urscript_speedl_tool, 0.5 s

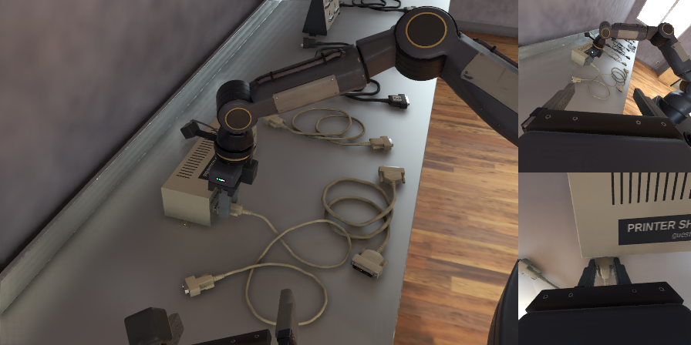R -54 670 767, -9 100 3, 31 0 95, 31. L -26 437 332, 11 34 93, 95 -33 0, 110. Camera 711, 0 61 79, 100 -1 0

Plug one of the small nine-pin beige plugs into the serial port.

speedl(in_tool([-0.002, 0.001, -0.009, 0.00, 0.00, 0.00]), a=5) # right
rq_move(134) # right
speedl(in_tool([0.000, 0.000, 0.000, 0.00, 0.00, 0.00]), a=5) # left
rq_move(0) # left
